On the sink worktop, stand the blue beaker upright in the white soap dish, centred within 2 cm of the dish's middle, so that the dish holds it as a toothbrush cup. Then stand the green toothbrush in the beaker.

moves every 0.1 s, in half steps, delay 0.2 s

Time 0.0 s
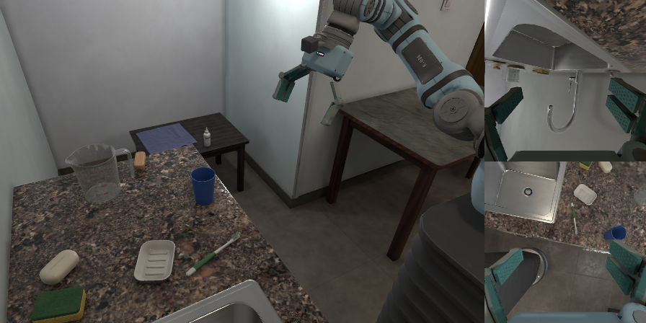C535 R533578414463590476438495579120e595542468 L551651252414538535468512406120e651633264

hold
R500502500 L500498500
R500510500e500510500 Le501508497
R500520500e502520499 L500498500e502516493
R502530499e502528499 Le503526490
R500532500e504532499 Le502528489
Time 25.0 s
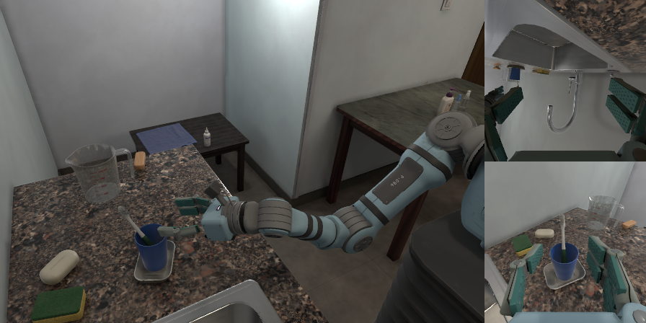C535 R466629385412534533535500594070e565638387 L551651252414538535468512406120e652642260

done
